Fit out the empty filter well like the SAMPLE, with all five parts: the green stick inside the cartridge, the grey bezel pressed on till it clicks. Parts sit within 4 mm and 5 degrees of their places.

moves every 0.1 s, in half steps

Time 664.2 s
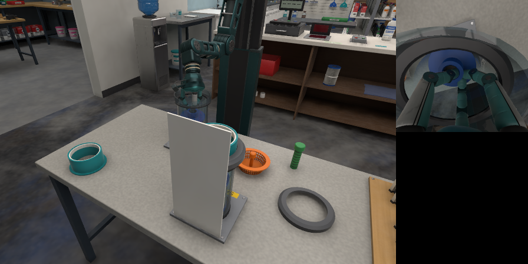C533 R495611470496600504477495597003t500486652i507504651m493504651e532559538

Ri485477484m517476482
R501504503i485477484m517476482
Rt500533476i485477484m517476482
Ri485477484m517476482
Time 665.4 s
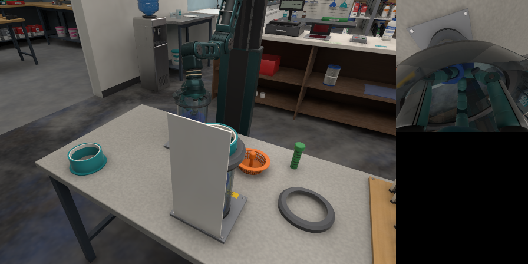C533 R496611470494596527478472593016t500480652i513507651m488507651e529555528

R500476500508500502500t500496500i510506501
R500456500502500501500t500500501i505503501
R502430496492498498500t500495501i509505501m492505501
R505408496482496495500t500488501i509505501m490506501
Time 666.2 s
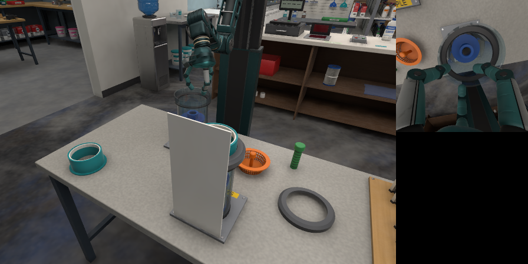C533 R507584465497600504466495594052t500466652i529517652m471517652e530556530

R600472464474482493500
R606484460478482495500
R606492460479484496500
R603498461481484497500
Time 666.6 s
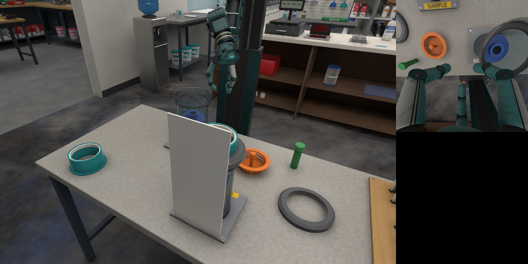C533 R529581456499599488454510588052t500466653i530517652m470517652e538558533

R603502461481484497500
R604504459483482498500
R604506459483480498500
R604506459485480499500
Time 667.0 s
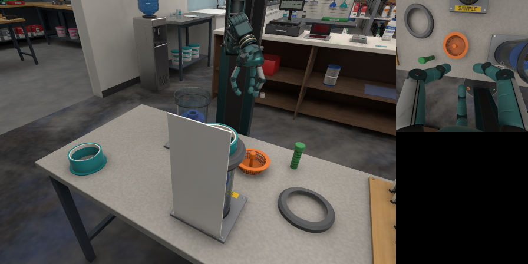C533 R551582448503597477443521580052t500466653i530517652m470517652e544559534

R602508458487478500500
R602508458487474500500
R603508457487470503500
R602508456489466503500
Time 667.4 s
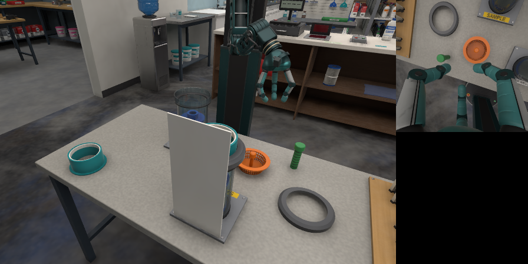C533 R573583439506595469428525565052t500466653i530517652m470517652e549558530

R602510456492464503500
R600510455493466501500
R592508457495470502500
R572506465495478502500
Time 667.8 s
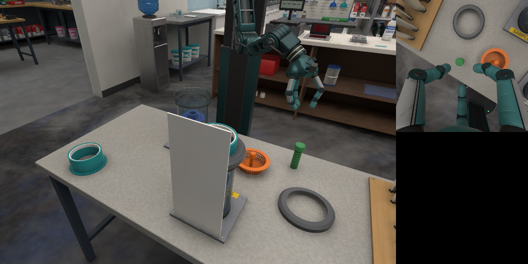C533 R593585429511594468415526546052t500466653i530517652m470517652e556553520

R549504476496486500500
R523502490
hold
hold
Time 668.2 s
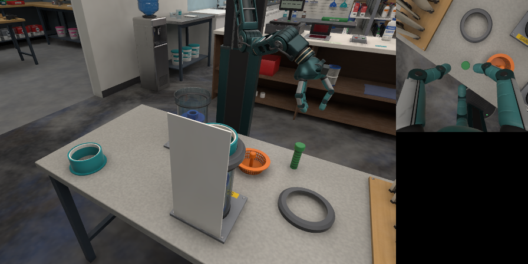C533 R598586427513593467413527542052t500466653i530517652m470517652e558551516

hold
hold
hold
R500508500e501506498
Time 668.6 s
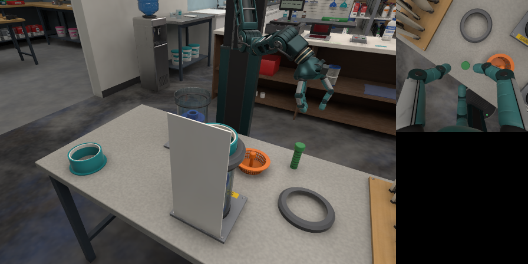C533 R598586427513593467413527542052t500466653i530517652m470517652e558551516

R500520500e501520498
R500536500e501536498
R498548499e500544500
R500554500e499544502
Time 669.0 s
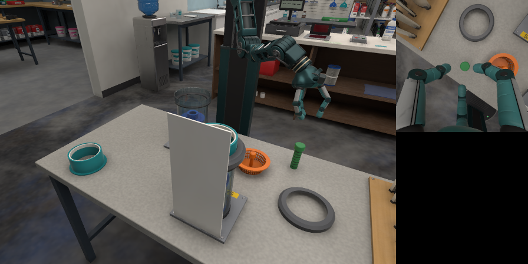C533 R598594427513593467413527542052t500466653i530517652m470517652e558557516

R500548500e500542500
R500544500e500542500
R500540500e500542500
R500540500e500542500
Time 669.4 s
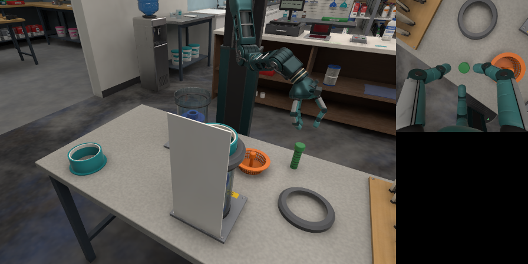C533 R598604427513593467413527542052t500466653i530517652m470517652e558566516

R500540500e500542500
R500538500e501542498
R500528500e502540496
hold
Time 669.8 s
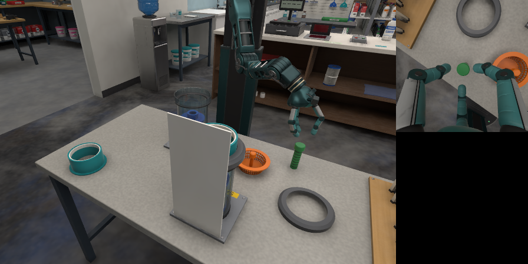C533 R598611427513593467413527542052t500466653i530517652m470517652e558575516

R500502500
hold
hold
hold
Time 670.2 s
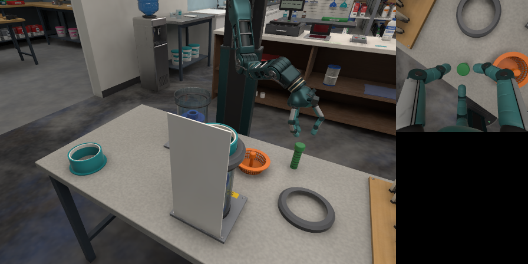C533 R598611427513593466413527542052t500466653i530517652m470517652e558576516

R501508498507500504500
R502514496515500506500
R503518495522500509500
R505522496528500510500
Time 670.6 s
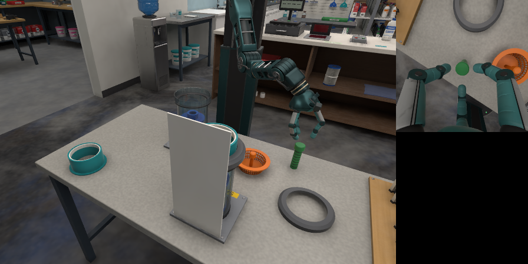C533 R598614427508597478412518545052t500466653i530517652m470517652e560572511

R505524494530500511500
R504526493528500512500
R503530495524500510500
R502532496519500507500t500504500i498499500m502499500
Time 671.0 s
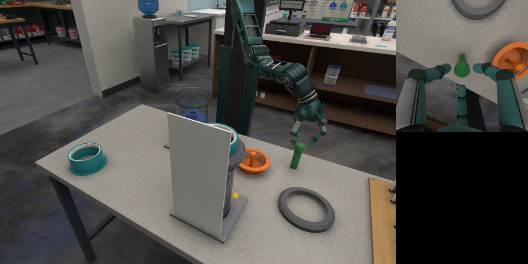C533 R599620426501600498412502547052t500466653i530517652m470517652e564563500

R501532498t500506500i496498500m504498500
R500528500
R499516502500500500500t500506500i496498500m504498500
Rt500506500i496498500m504498500
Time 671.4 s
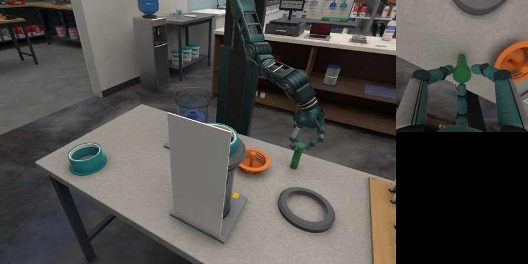C533 R599625426500600500411499546041t500473653i525515652m474515652e565559497

R500500500t500506500i496498500m504498500
Rt500506500i496498500m504498500
Rt500501500i499500500m504498500
Rt500503499i497498499m503498499
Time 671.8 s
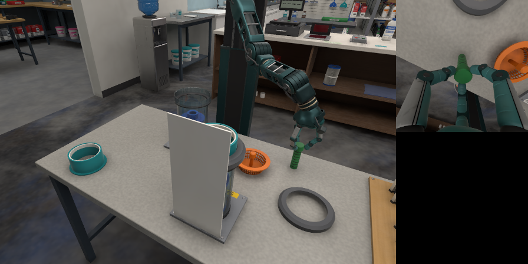C533 R599625426500600500411500546035t500476653i524514653m477513653e565559497

Rt500508496i490494496m509495496
R500498500t500513494i484491493m514492493
R500482500t500510496i488493495m511494495
R500464500
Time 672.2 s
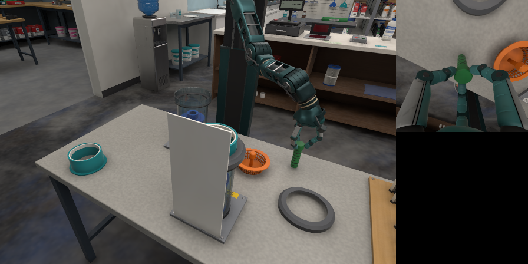C533 R599622426500600500411500546033t500478652i523513652m478513652e565560497

R497450501496502498500
R495446502494506499500t500510496i487493494m511494495
R489454503492508498500t500511495i486492493m513493494
R488466505494508499500t500513494i484491492m515492493
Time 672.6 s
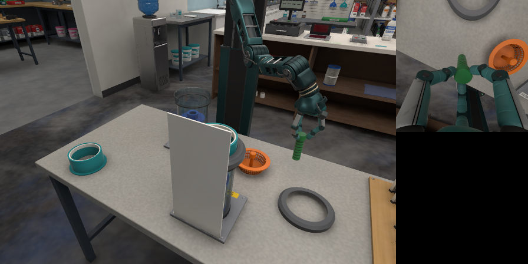C533 R598612427501600495413503550032t500478652i523513652m478513652e564563500

R492482503i484490492
Rm515491493
R500498500500500500500
R500500500
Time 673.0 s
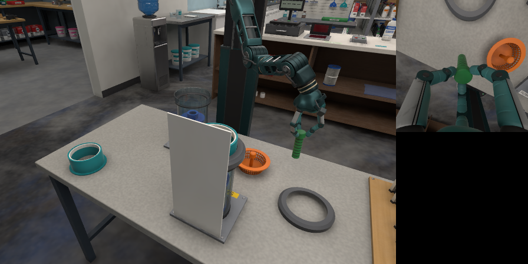C533 R597611427501600495414503551032t500478652i523513652m478513652e563564502

R495496502498502499500
R476480508494508499500
R452462514488516496500
R431444521485524494500
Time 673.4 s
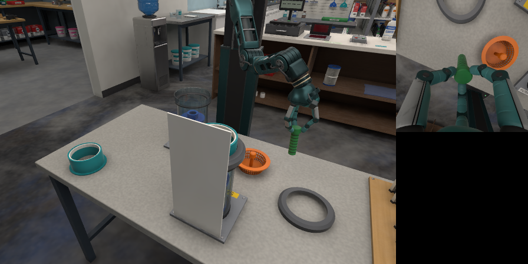C533 R590605428502599489419508557032t500478652i523513652m478513652e560568505

R417434525481530493500
R412428527481532493500
R412428527482532491500
R413428525484530492500
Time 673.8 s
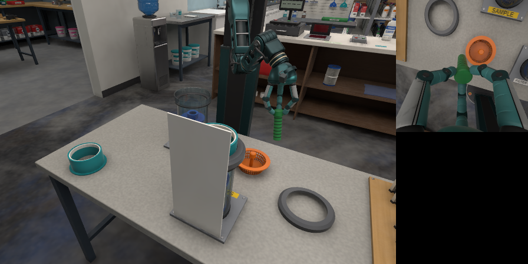C533 R572590434505596474435523572032t500478652i523513652m478513652e553575515

R413428525488530494500
R411426524493528496500
R412426522499526497500
R413426520505528498500
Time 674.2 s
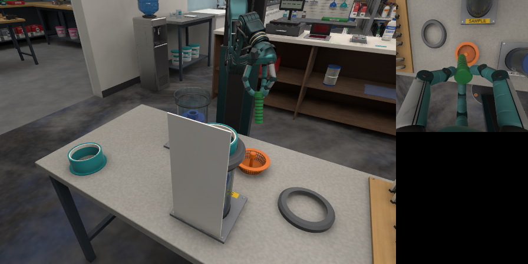C533 R554575439502595469451528583032t500478652i523513652m478513652e546576515

R414426519509530500500
R414424519511532501500
R417426518513534500500
R429440515511528501500
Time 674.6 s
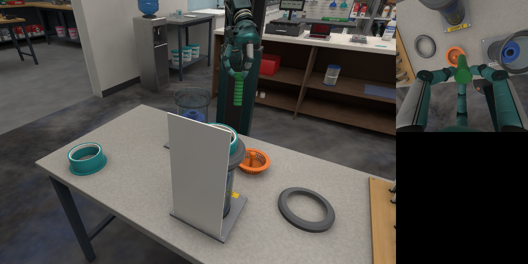C533 R536560443496597476472522593032t500478652i523513652m478513652e539568504

R449456512506520501500
R472474506504510502500
R491490500502504501500
hold
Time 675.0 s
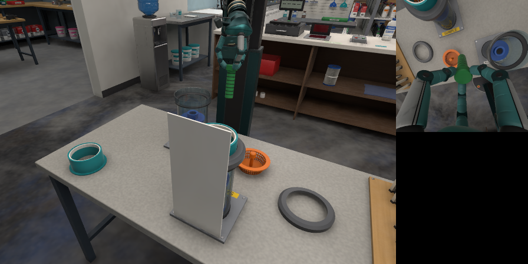C533 R531556444495598479478520596032t500478652i523513652m478513652e535563499

hold
B499500499
B495500489
B487500472
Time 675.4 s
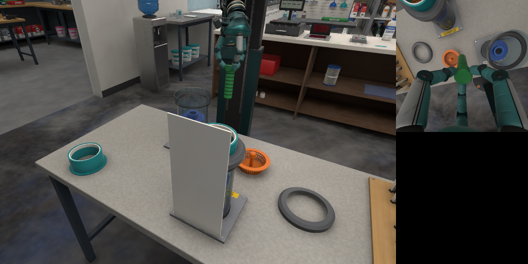C533 R529556445494598479480519596032t500478652i523513652m478513652e535563500

R500496504 B479501454
R498494508 B473501442
Rt500512495m516492492 B471502440
R500498504 B473501445
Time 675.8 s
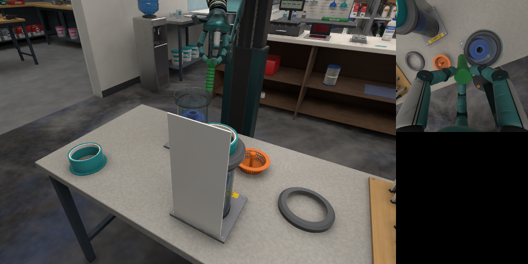C533 R513555462491598480496520598032t500478652i523513652m478512652e528563513

B480501458
B489500477
R500504491
R500504491
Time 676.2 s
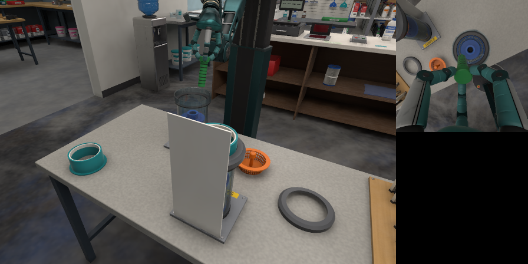C533 R508556468489597480502520598032t500478652i523513652m478512652e526563521

hold
hold
Rm516492493
hold
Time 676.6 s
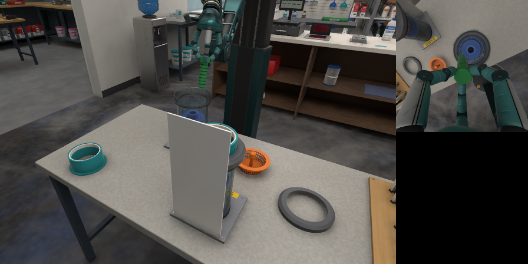C533 R508556468489598481501520598032t500478652i523513652m478512652e526563520

Rm516492493
Rm516492493
R500500500m516492493
Rm516492493
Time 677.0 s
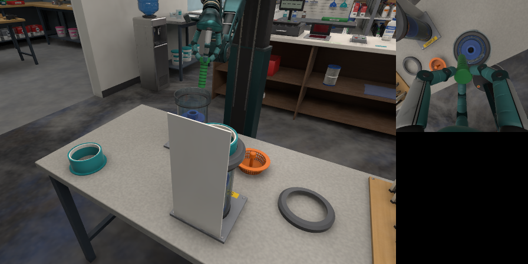C533 R508556468489598481501520598032t500478652i523513652m478512652e526563520

R497504501503500499500m516492493
R478522500509500496500m516492493
R459544497517500493500m516492492
R449568494523500490500m516492492
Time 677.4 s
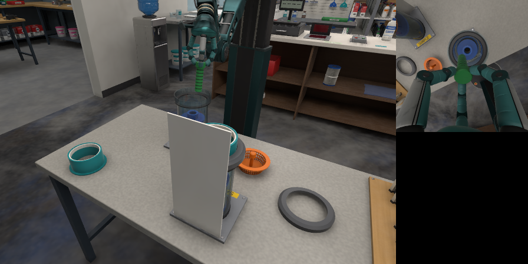C533 R503562468493599489502511599032t500478652i523513652m478512652e524563521

R448584491524500488500m516492493
R465590489521500490500i483490492m516492493
R485586490514500494500m516492493
R497568494508500497500m516492493
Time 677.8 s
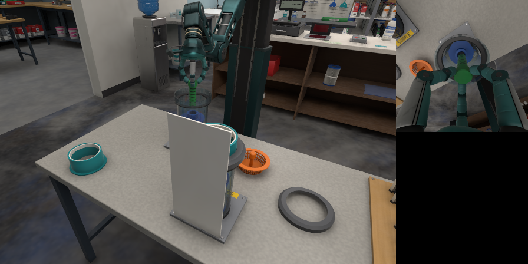C533 R497581466500600504502496600032t500478652i523513652m478512652e522565524

R501552498m516492492
R501550498m516492492
R500558500m516492492
R500572500m516493493
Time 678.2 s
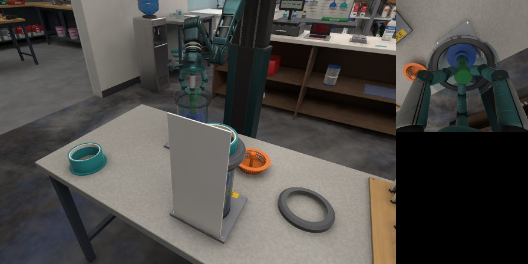C533 R497592466500600504502496600032t500478652i523513652m478512652e525569528

R500578500m516493493
R502572501m516493493
R500554500m516493493
R499530502m516493493
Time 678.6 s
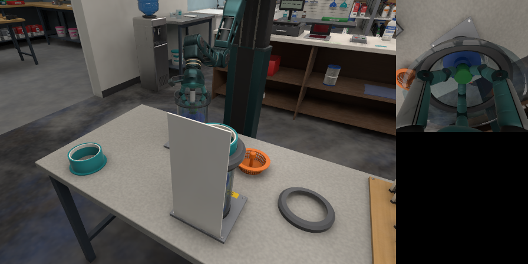C533 R497606466500600504502496600032t500479652i523513652m478512652e527573533

Rm516493493
Rm516493492
Rm516493492
Rt500508497i488493495m512495495
R501500498t500502499i496498499m504498499
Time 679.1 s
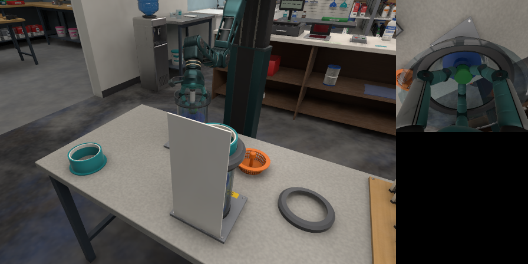C533 R497606466500600503502497600032t500478652i523513652m478513652e528574534

R501498498t500499500i501500500m499500500
Rt500499500i501501500m499501500
R499492497t500498500i501501500m499501500
R499470497t500497500i502501500m498501500
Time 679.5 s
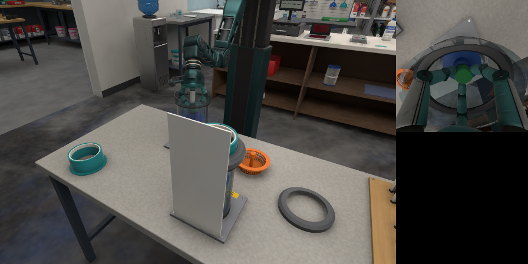C533 R497605466500600503502497600036t500477653i525514653m476514652e528574534

R501442498498500499500
R509418496490496502500t500497500i500500499m499500500
R521408490485492503500i499499500
R544420476477488506500t500498500
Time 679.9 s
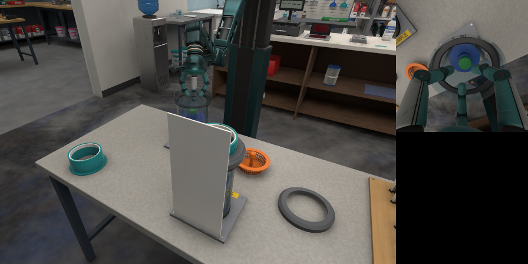C533 R499590465498600497500503600040t500473653i525515652m475514652e526571531

R567440462472486506500
R585468454474482507500
R589488449477480506500
R589512449481478506500
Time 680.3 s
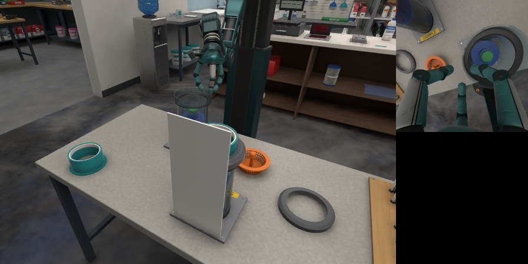C533 R515582455495597478487521597040t500472653i525514653m475514652e533573531

R586530450483474507500
R580550458487470507500
R573564463492468507500
R565576466494466508500
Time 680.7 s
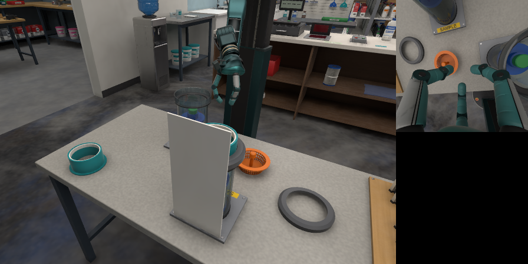C533 R532591445495595469466528590040t500472653i524514653m475514652e541576534

R562582467496466507500
R559584468496466507500
R559582465496466507500
R557580464495468504500
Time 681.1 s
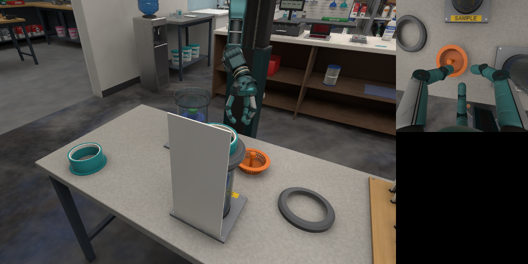C533 R545608438498594466444527578040t500472653i524514653m475514652e545577534

R554574465495472504500
R543560473495480504500
R531544480496486503500
R514522489
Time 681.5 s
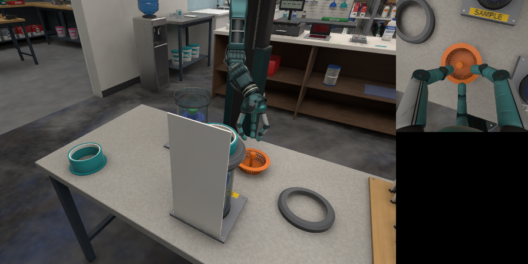C533 R554621432500593463431527567040t500472653i524514653m475514652e547575531

hold
hold
hold
R501520494
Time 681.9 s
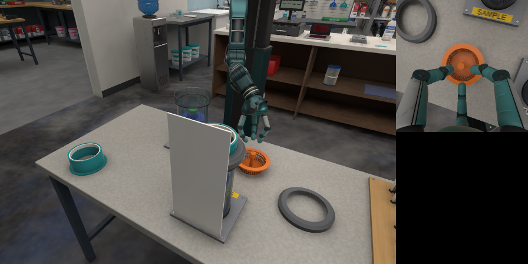C533 R555622432501593463431527567040t500472653i524514653m475514652e547575530

R504540488
R504556484
R505560482t500503500i497498500m502499500
R504552488t500505500i495497500m504498500
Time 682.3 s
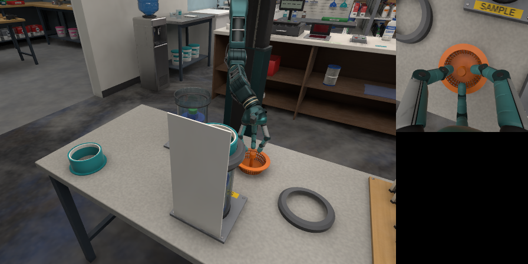C533 R556632429501593463431527567039t500472653i524514653m475514652e547573527

R501536494500500500500t500505500
R500520500t500505500i495497500m504498500
Rt500505500i495497500m504498500
Rt500505500i495497500m504498500
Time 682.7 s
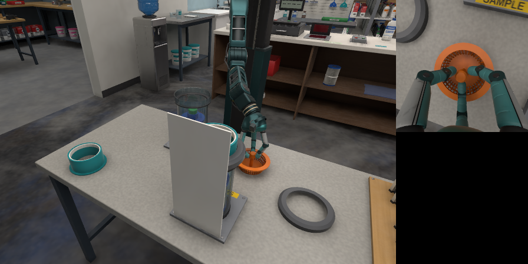C533 R556637428501593463431527567027t500479653i518511653m480512652e547571524

Rt500505500i495497500m504498500
Rt500501500i499500500m504498500
R500500500m501499500
Rt500509496i488493494m509495495
Rt500517492i479488488m518490490
Rt500517492i479488488m518490490
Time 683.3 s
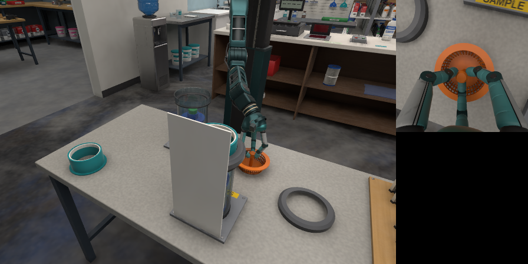C533 R556637428501593463431527567019t500483652i515509653m484509652e547571524

R500496500m517490490
R500482500
R500466500
R500450500
